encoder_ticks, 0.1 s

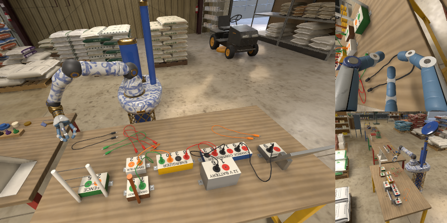R joints 54 66 -35 88 83 88 27, 355 -408 78, 71 37 -59, -53 -27 -80, 29, tips 0 -22 146, 19 11 146, -19 11 146. Torso joints 580. Base. Camera 1080 131 714, -80 8 -60, 15 99 -6
2657,2798,1653,3049,2989,3051,2360,29,0,-22,146,19,11,146,-19,11,146,580,0,0,2048

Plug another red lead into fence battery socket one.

2656,2797,1653,3051,2990,3050,2359,29,0,-23,146,20,11,147,-19,12,146,580,3,14,2048
